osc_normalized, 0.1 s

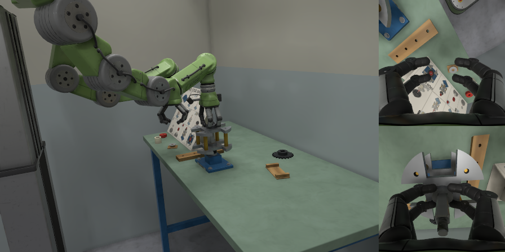R 560 85 162, 0 0 -100, 5 100 0, 17, tips 18 -16 130, 18 18 130, -18 22 131, -18 -19 130. L 467 299 150, 0 0 -100, -81 58 0, 42, tips 19 29 130, 18 -29 130, -18 -29 131, -18 29 131. Base. Camera 94 -1032 485, 31 92 -25, 94 -34 -8

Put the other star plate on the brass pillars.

[-0.002, -0.003, -0.008, 0.000, 0.000, 0.000, 0.96, 0.000, 0.000, 0.000, 0.000, 0.000, 0.000, 0.000, 0.000, 0.000, 0.000, 0.000, 0.000, 0.000, 0.000, 0.000, 0.000, 0.000, 0.000, 0.33, 0.000, 0.000, 0.000, 0.000, 0.000, 0.000, 0.000, 0.000, 0.000, 0.000, 0.000, 0.000, 0.000, 0.000, 0.000]
